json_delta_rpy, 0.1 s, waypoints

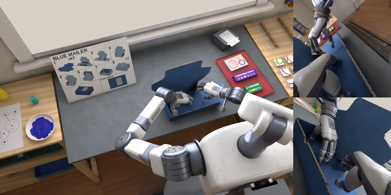R 492 -101 48, 27 23 -94, 70 62 35, 42, tips 14 19 125, 21 76 125, 4 76 125, -12 76 122, -27 78 109. L 460 33 15, 1 -2 -100, -9 100 -2, 96, tips 16 11 123, 21 -106 124, 4 -108 125, -13 -107 122, -28 -103 103. Base. Camera -97 369 1349, 44 -11 -89, -24 -97 0

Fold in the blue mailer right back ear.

{"right": {"position": {"x": -0.8, "y": -50.7, "z": 0.8}, "rotation": {"roll": -1.2, "pitch": 1.8, "yaw": 6.1}, "thumb": {"thumb_x": 0.1, "thumb_y": -0.2, "thumb_z": 0.0}, "index": {"index_x": 0.0, "index_y": -0.4, "index_z": 0.0}, "middle": {"middle_x": -0.2, "middle_y": 0.5, "middle_z": -0.8}, "ring": {"ring_x": 0.0, "ring_y": 0.1, "ring_z": 0.0}, "little": {"little_x": 0.3, "little_y": -0.6, "little_z": 0.0}}, "left": {"position": {"x": -0.9, "y": 1.9, "z": -9.3}, "rotation": {"roll": 1.5, "pitch": 0.7, "yaw": -0.1}, "grip": 0.91, "thumb": {"thumb_x": 0.3, "thumb_y": -2.8, "thumb_z": 1.0}, "index": {"index_x": 0.0, "index_y": -0.7, "index_z": 0.1}, "middle": {"middle_x": 0.1, "middle_y": 6.7, "middle_z": 1.9}, "ring": {"ring_x": 0.1, "ring_y": -0.1, "ring_z": 0.0}, "little": {"little_x": -0.3, "little_y": -1.2, "little_z": -1.0}}, "base": {"forward": 0.0, "left": 0.2, "turn_left": 0.0}}
